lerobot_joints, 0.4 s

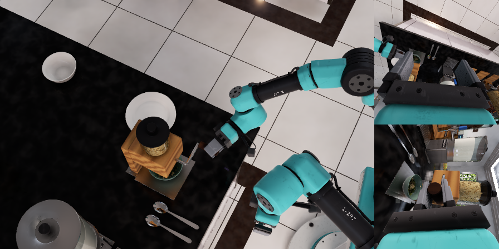R joints -7 39 89 86 40 -41, 708 -21 205, 50 83 -24, 4 25 97, 23. L joints -30 12 81 -17 98 29, 493 195 490, 0 0 -100, 0 100 0, 94. Camera 553 506 1648, 17 -38 -91, -95 -32 -4
{"right_j1.pos": -6.8, "right_j2.pos": 38.7, "right_j3.pos": 89.3, "right_j4.pos": 86.0, "right_j5.pos": 39.8, "right_j6.pos": -41.1, "right_grip.pos": 25, "left_j1.pos": -30.2, "left_j2.pos": 11.8, "left_j3.pos": 80.5, "left_j4.pos": -17.4, "left_j5.pos": 97.7, "left_j6.pos": 29.3, "left_grip.pos": 100}

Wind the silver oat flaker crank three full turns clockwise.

{"right_j1.pos": -7.8, "right_j2.pos": 47.2, "right_j3.pos": 88.4, "right_j4.pos": 95.2, "right_j5.pos": 38.9, "right_j6.pos": -52.3, "right_grip.pos": 20, "left_j1.pos": -30.2, "left_j2.pos": 11.7, "left_j3.pos": 80.5, "left_j4.pos": -17.4, "left_j5.pos": 97.8, "left_j6.pos": 29.4, "left_grip.pos": 100}
